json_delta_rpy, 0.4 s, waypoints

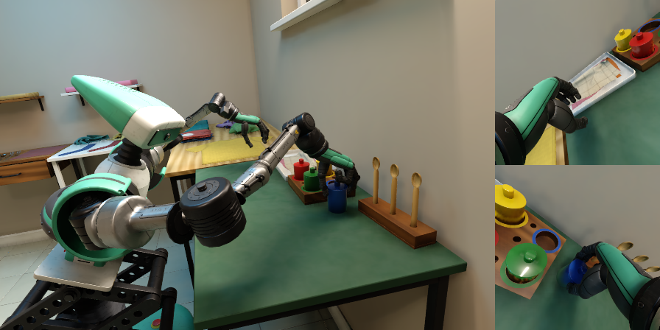R 723 -132 842, 0 1 -100, 100 1 0, 45, tips 15 17 125, 24 76 125, 6 77 125, -10 40 60, -21 39 54. L 587 284 902, 18 -1 -98, -98 5 -18, 41, tips 14 -19 124, 21 -75 125, 4 -75 126, -13 -75 122, -28 -77 109. Base. Camera 397 -838 1189, 12 94 -31, 98 -16 -11

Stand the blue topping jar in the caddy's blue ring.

{"right": {"position": {"x": 2.7, "y": 2.0, "z": 26.5}, "rotation": {"roll": 0.0, "pitch": 0.2, "yaw": 3.0}, "grip": 0.32, "thumb": {"thumb_x": 1.5, "thumb_y": 20.5, "thumb_z": -4.1}, "index": {"index_x": -1.1, "index_y": -11.6, "index_z": -1.9}, "middle": {"middle_x": -0.3, "middle_y": -10.7, "middle_z": -2.7}, "ring": {"ring_x": -0.5, "ring_y": 1.4, "ring_z": -3.2}, "little": {"little_x": -0.1, "little_y": 1.4, "little_z": -2.6}}, "left": {"thumb": {"thumb_x": 0.2, "thumb_y": -0.4, "thumb_z": 0.0}, "index": {"index_x": 0.0, "index_y": -0.1, "index_z": 0.0}, "middle": {"middle_x": 0.1, "middle_y": 0.8, "middle_z": -0.1}, "ring": {"ring_x": 0.0, "ring_y": -0.1, "ring_z": 0.0}, "little": {"little_x": 0.0, "little_y": 0.6, "little_z": 0.0}}, "base": {"forward": 0.0, "left": 0.1, "turn_left": 0.0}}
